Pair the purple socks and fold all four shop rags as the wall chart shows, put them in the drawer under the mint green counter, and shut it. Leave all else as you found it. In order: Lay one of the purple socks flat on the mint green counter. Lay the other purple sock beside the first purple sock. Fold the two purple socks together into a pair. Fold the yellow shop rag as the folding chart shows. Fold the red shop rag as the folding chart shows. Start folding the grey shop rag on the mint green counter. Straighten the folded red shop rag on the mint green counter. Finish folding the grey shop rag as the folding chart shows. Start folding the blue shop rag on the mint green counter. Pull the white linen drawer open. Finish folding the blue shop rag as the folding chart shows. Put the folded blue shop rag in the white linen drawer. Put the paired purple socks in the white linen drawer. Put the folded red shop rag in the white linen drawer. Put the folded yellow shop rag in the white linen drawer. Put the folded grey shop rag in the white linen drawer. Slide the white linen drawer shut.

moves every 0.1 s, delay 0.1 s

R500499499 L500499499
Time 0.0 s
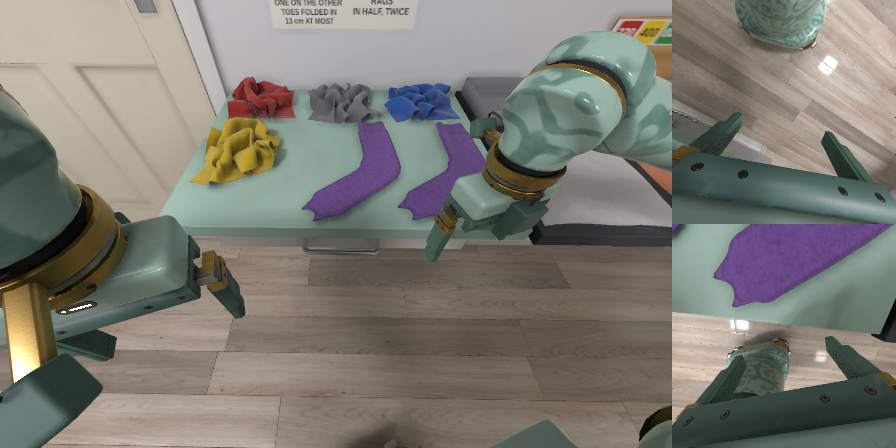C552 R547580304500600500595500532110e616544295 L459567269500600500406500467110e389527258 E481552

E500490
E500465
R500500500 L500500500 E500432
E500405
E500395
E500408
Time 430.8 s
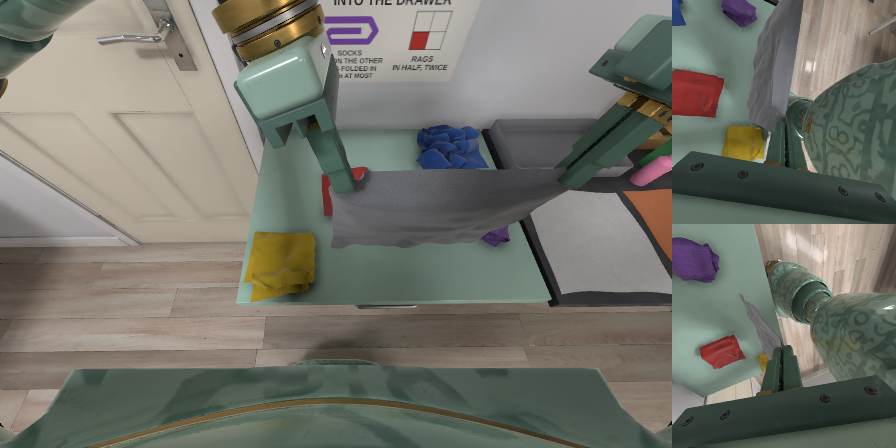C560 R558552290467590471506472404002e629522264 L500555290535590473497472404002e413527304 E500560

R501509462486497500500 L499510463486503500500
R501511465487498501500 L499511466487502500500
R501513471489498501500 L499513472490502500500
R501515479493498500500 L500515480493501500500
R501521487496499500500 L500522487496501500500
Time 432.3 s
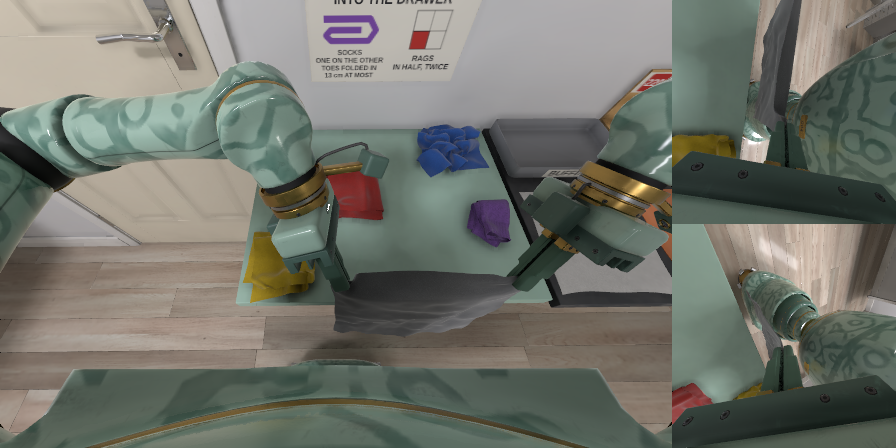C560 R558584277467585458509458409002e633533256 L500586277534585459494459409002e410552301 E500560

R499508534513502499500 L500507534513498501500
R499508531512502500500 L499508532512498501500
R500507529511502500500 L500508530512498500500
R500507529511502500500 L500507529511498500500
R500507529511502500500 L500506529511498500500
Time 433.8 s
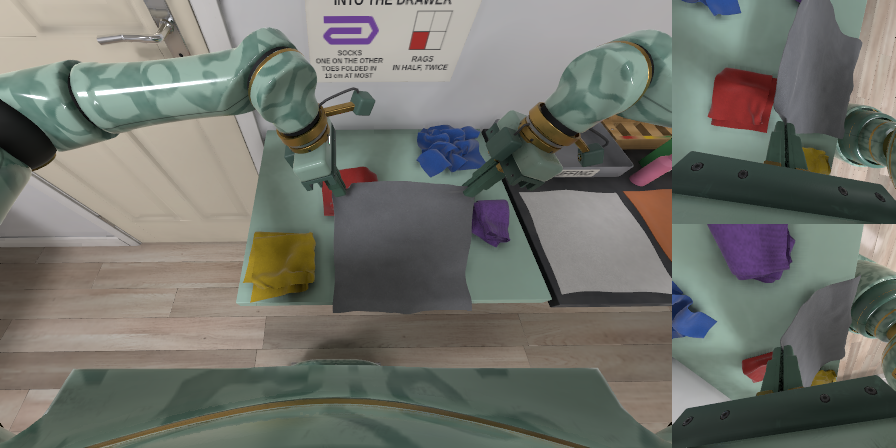C560 R558593322466594498502499400002e626534271 L499596321534594500502499400002e411544303 E500560

hold
R500499499
hold
hold
L500500499
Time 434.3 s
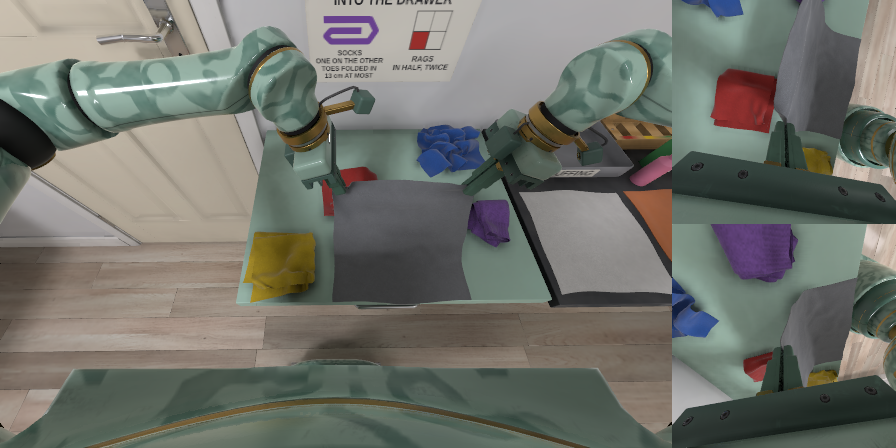C560 R558593322466594499502499400002e626534271 L499596322534594500502500400002e411544303 E500560

hold
L500500499
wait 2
R500500504 L500499504
R501500508 L500500508
R501500510 L500500511
R501500510 L500500510
L500499506
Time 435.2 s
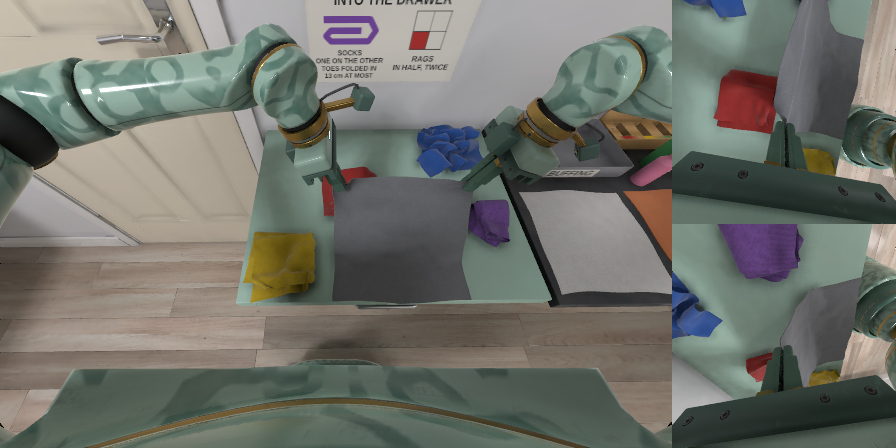C560 R558593324466594499502499400002e625534273 L499596324534594500501499400002e412544303 E500560

R500500502
hold
hold
hold
R501502495502500500500 L500503495502500500500
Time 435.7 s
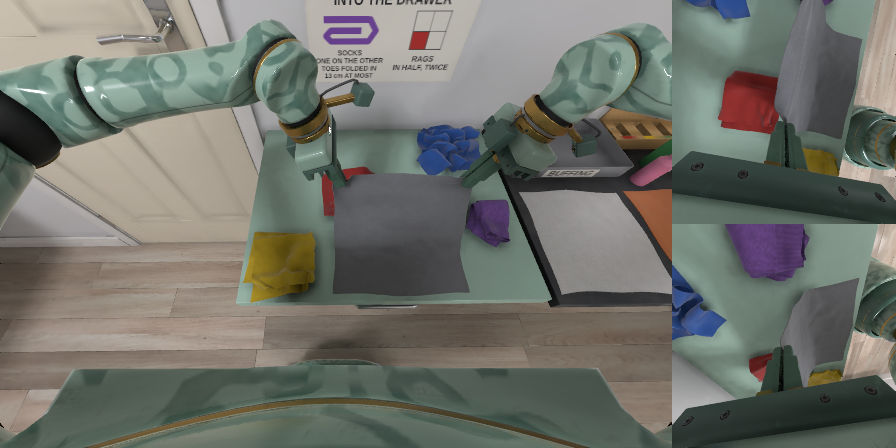C560 R558594326466594499502499400002e625534274 L499596326534594500502500400002e412544303 E500560

R501505489503500500500 L500506489503499500500
R501509483505501500500 L501510482505499500500
R501511479506501500500 L501511478506499500500
R500512475506501500500 L500513474506499500500
R500512473506501500500 L500513473506499500500
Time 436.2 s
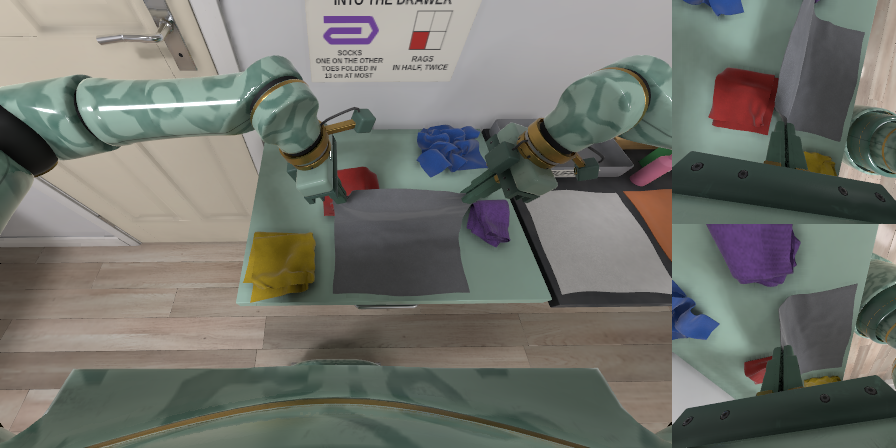C560 R558598319466594506501507400002e628536268 L500600318534594508503507400002e410546302 E500560

R500512475506501501500 L500513475506499500500
R500512479505501501500 L500512479505499500500
R500512481504501500500 L500513482504499500500
R500513483503500500500 L500514484503499500500
R500515483502500500500 L499516484
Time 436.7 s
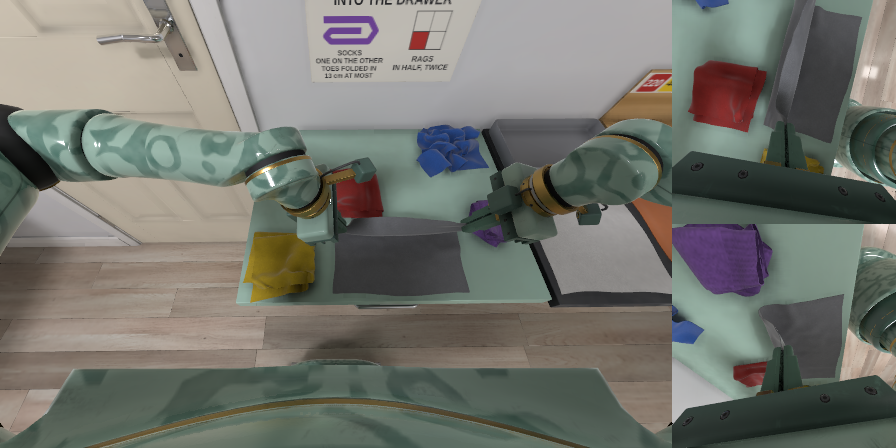C560 R558605308466593515499516401002e633538257 L500607307534592517505516401002e409550301 E500560

R500516482502500500500 L500517483502500501500
R500518482 L500518483
R500518483 L500518484501500500500
R500518485 L500518486
R500517487 L500518487
